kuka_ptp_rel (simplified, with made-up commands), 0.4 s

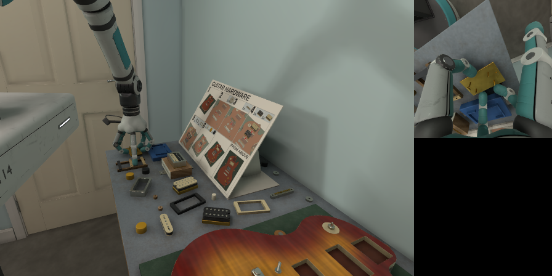R joints -73 56 92 -2 34 50, 229 535 8, 2 -3 -100, 91 42 0, 44, tips 0 -31 133, 103 -33 138, 17 24 132, -17 24 132, -103 -33 138. Torso joints 806. Camera 359 -325 428, 16 91 -39, 99 -15 4

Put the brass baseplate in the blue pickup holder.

PTP_REL {A1 0.06, A2 -0.50, A3 0.34, A4 0.02, A5 0.16, A6 -0.08}
GRIP(29.1)
SET_index({index_x -1.6, index_y 0.2, index_z 0.7})
SET_little({little_x 1.6, little_y 0.2, little_z 0.7})
